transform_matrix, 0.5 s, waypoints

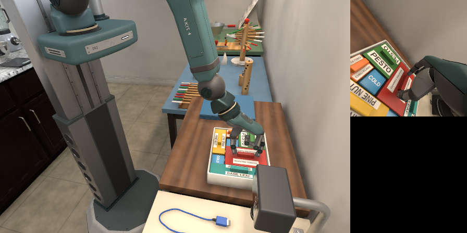R 646 60 68, 8 -17 -98, 94 33 1, 34, tips 15 13 124, 15 80 126, 6 45 63. Base. Camera 746 -420 538, -49 65 -58, 83 56 -7
matrix: -0.323 0.943 0.077 0.646 0.927 0.332 -0.175 0.060 -0.191 0.015 -0.982 0.068; gripper: 0.034; thumb: 0.015 0.013 0.124; index: 0.015 0.080 0.126; middle: 0.006 0.045 0.063
base: 0.000 0.000 0.000

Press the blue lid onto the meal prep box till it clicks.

matrix: -0.328 0.944 0.037 0.601 0.941 0.330 -0.076 0.135 -0.085 0.010 -0.996 0.094; gripper: 0.062; thumb: 0.015 -0.006 0.124; index: 0.015 0.100 0.126; middle: 0.006 0.044 0.073
